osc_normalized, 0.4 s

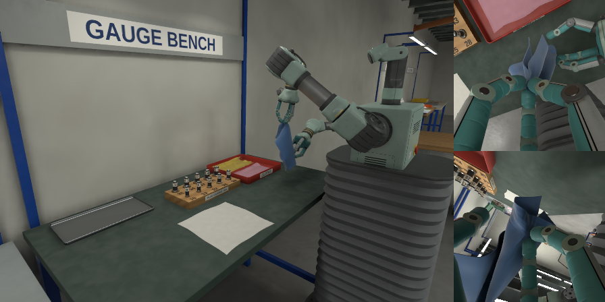R 432 -46 1001, 0 88 -47, -100 0 0, 37, tips 0 -60 146, 9 5 147, -9 5 147. L 455 19 1179, 18 0 -98, 8 -100 2, 5, tips 0 7 146, 10 -7 147, -10 -7 147. Base. Camera -192 1156 1372, 64 -72 -26, -75 -67 0

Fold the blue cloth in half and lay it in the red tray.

[0.000, 0.000, 0.000, 0.000, 0.000, 0.000, 0.48, 0.000, 0.000, 0.000, 0.000, 0.000, 0.000, 0.000, 0.000, 0.000, 0.000, 0.000, 0.000, 0.000, 0.000, 0.000, 1.00, 0.000, 0.000, 0.000, 0.000, 0.000, 0.000, 0.000, 0.000, 0.000, 0.000, 0.000, 0.000]
